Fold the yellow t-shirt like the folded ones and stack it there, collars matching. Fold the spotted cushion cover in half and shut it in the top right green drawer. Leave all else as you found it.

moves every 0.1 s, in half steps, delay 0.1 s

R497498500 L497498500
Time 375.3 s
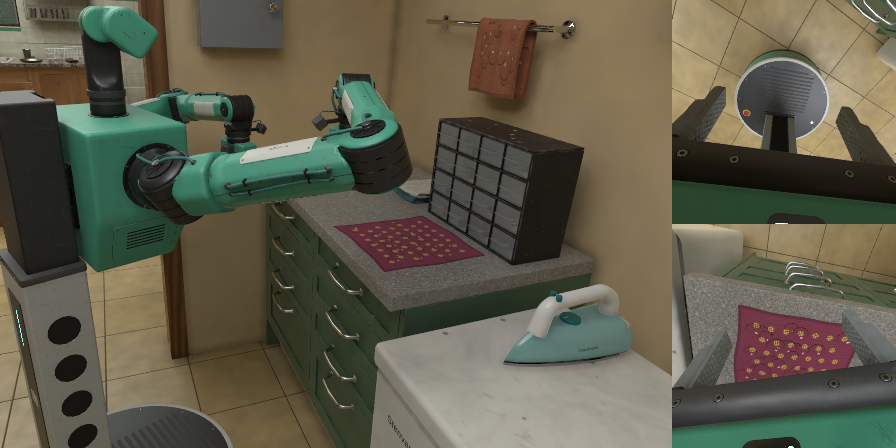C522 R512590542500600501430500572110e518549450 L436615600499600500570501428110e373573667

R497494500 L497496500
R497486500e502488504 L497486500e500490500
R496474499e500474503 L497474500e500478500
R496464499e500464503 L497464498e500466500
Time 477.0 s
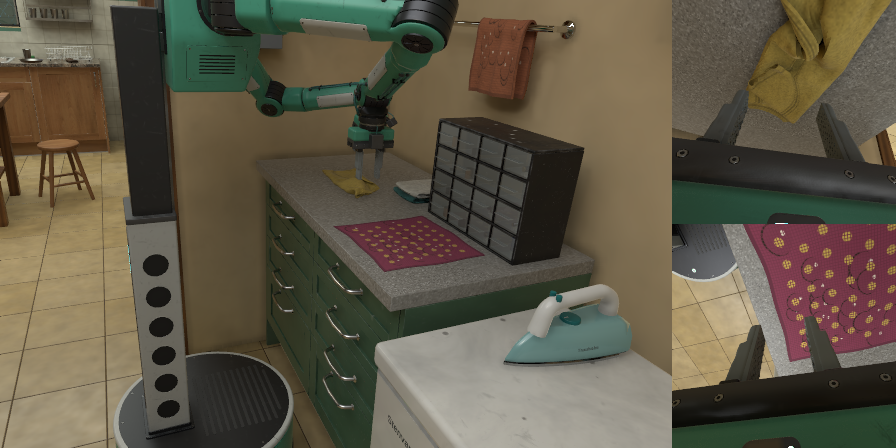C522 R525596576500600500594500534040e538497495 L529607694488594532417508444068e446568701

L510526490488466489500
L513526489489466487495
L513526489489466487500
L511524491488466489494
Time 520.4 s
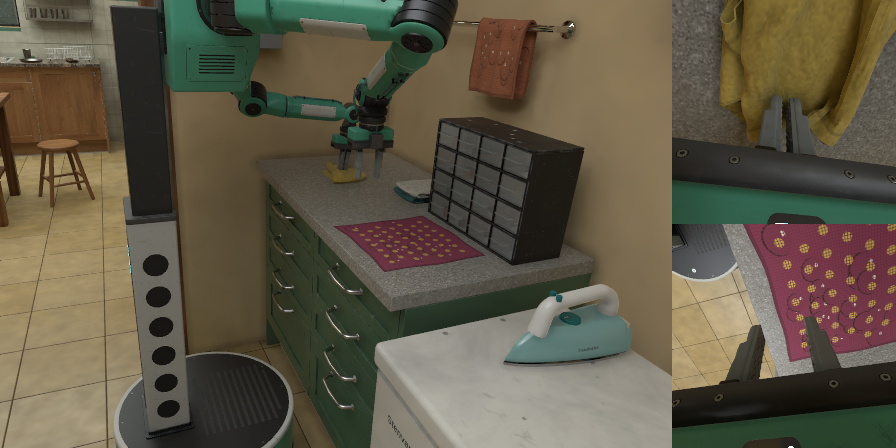C522 R525596576500600500594500534040e538497495 L511638733489599495408488464006e428570711

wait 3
L497498500
hold
L497500500
L498502499
L498502499
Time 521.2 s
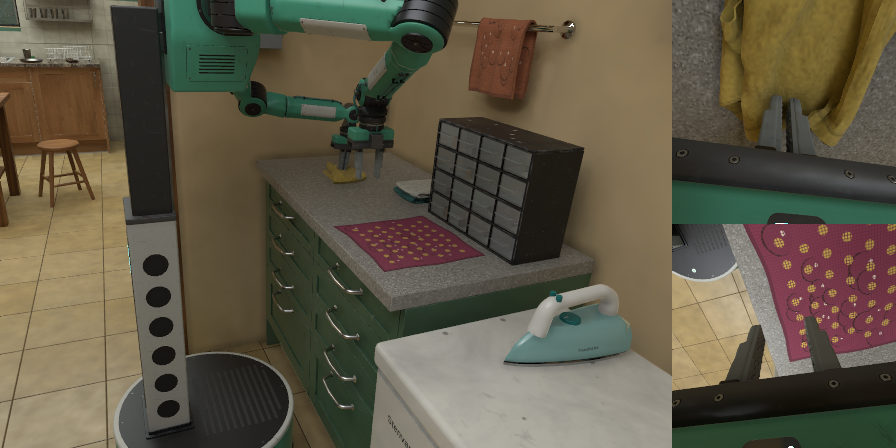C522 R525596576500600500594500534040e538497495 L511638733489599495408488464006e427570711

L498502499
L498504499
hold
L496502499
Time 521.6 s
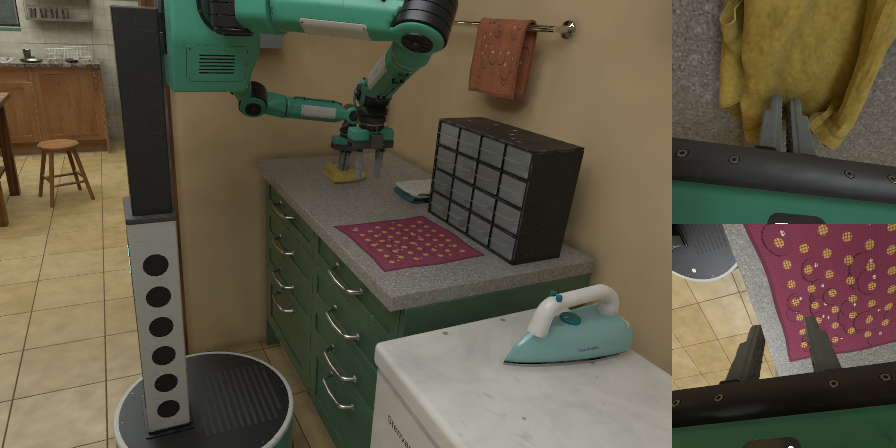C522 R525596576500600500594500534040e538497495 L511639733489599495407488464005e428571711

L496502499
hold
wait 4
L494502498500500500508
L491502496500500500516
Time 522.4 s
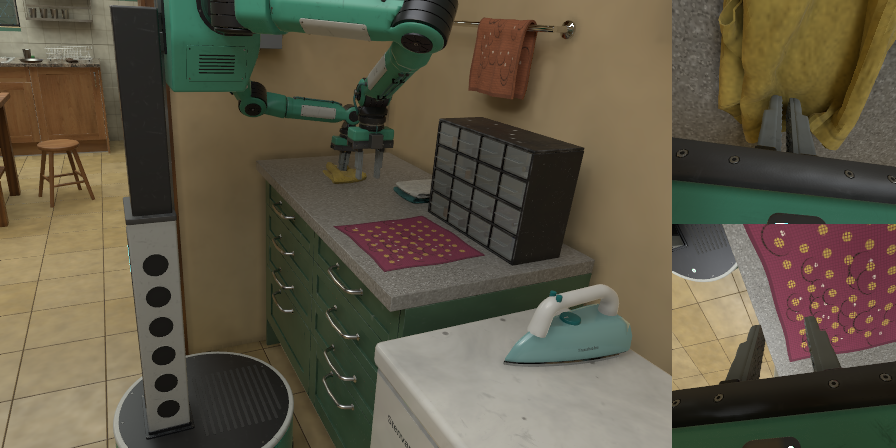C522 R525596576500600500594500534040e538497495 L511639733489599495407488464006e428571711

L488502496
L488502496500500500508
L488502496
L488502496499500502508
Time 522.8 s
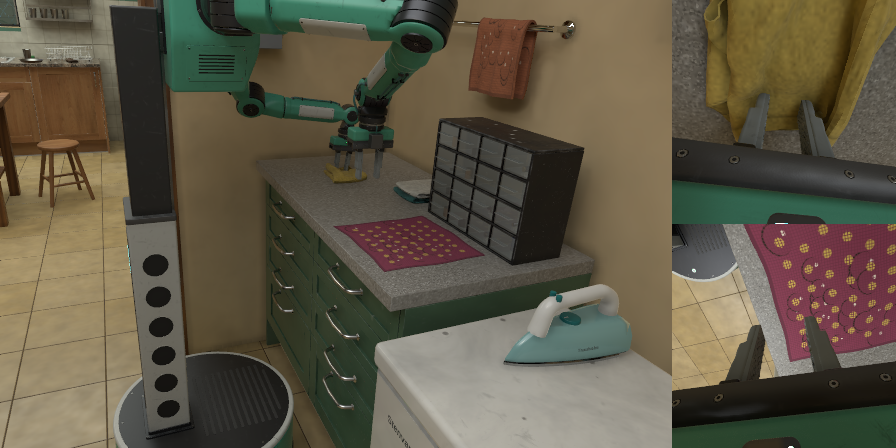C522 R525596576500600500594500534040e538497495 L509639732489599495407489464029e426571711

L488502496
L488502496502500501508
L488502496
L489502495499500502508
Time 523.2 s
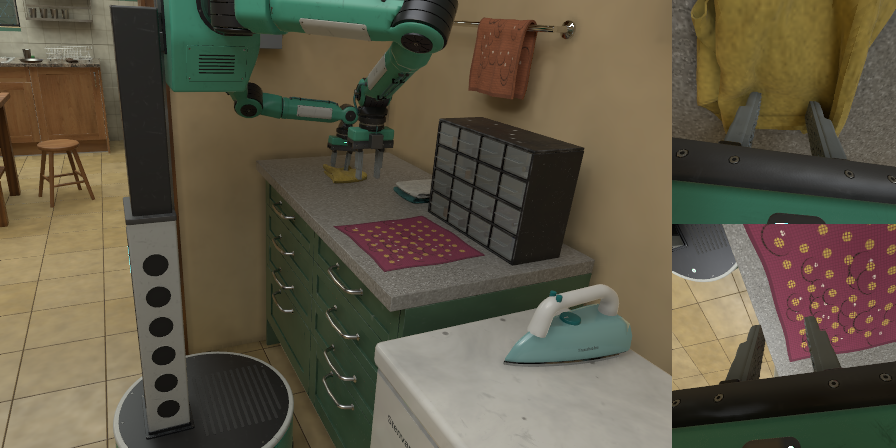C522 R525596576500600500594500534040e538497495 L508639732489599496407488464045e423572712

L489500495
L488502496499500502508
L486502495
L486502495500500500508
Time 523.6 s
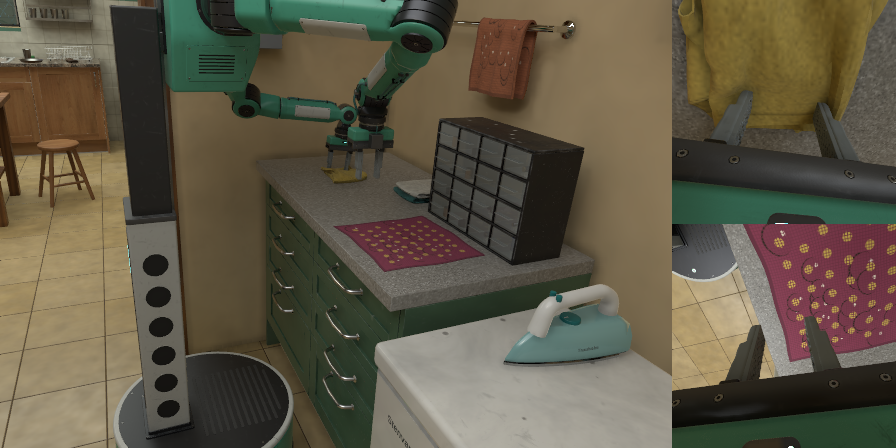C522 R525596576500600500594500534040e538497495 L506639731489599495407488464061e422572712

L488502496
L488502496499500502508
L488500496
L488502496499500502508
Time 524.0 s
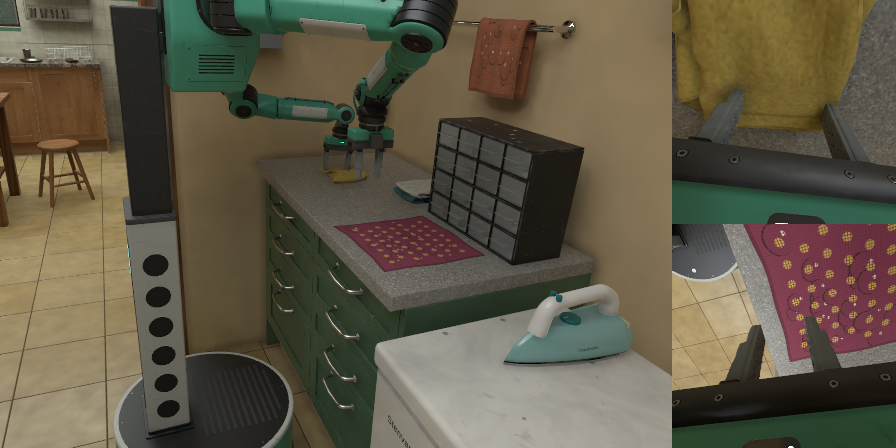C522 R525596576500600500594500534040e538497495 L504638730489599495407488464077e419573712

L488502493
L489502495
L491502496
hold
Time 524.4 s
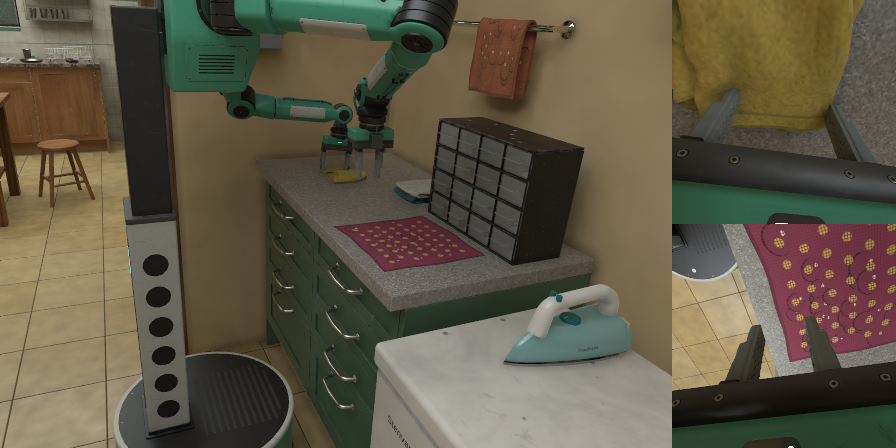C522 R525596576500600500594500534040e538497495 L502638730489599495407488464085e417573712

hold
hold
L496482499502500501500
L494462498503500500500
